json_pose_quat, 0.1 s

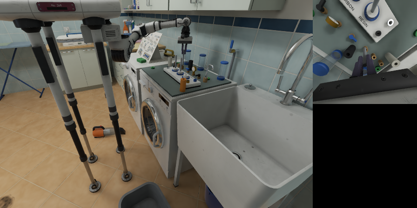R 762 68 1007, -1 0 -100, -86 52 1, 11. Base. Camera 78 -1023 1307, 31 78 -53, 93 -38 -1
{"arm": {"position": [0.762, 0.068, 1.007], "rotation": [0.004, 0.491, -0.871, -0.002], "gripper": 0.011}, "base": [0.000, 0.000, 0.000]}

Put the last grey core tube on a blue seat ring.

{"arm": {"position": [0.746, 0.033, 1.017], "gripper": 0.000}}
